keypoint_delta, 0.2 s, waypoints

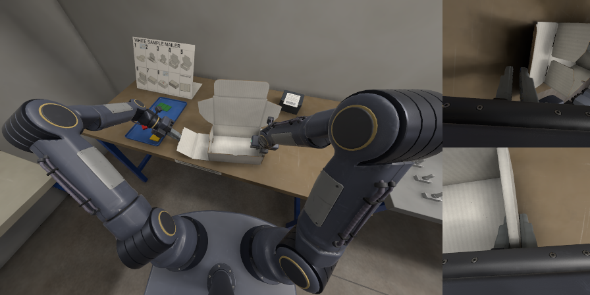R 190 591 421, 5 91 40, 99 0 -14, 10. L -205 570 464, 67 74 -6, 73 -68 -7, 10. Base. Head 6 54. Camera 613, 0 81 58, 100 0 0

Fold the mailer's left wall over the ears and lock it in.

R501509498507498504498498505 L516488499537456496485518500 B500500500
